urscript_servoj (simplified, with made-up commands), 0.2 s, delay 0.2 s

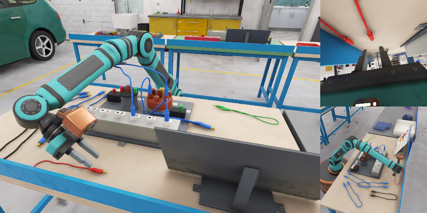R joints 11 35 69 48 92 -111, 959 1 45, -6 76 -64, -100 -8 -1, 30. Base. Camera 1295 345 485, -81 -29 -50, -34 94 0
servoj([0.1842, 0.6144, 1.2071, 0.8327, 1.5973, -1.9420])
rq_move(185)
set_base([0.000, 0.000, 0.0000])

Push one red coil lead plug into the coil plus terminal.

servoj([0.1840, 0.6224, 1.2144, 0.8305, 1.5925, -1.9491])
set_base([0.000, 0.000, 0.0001])
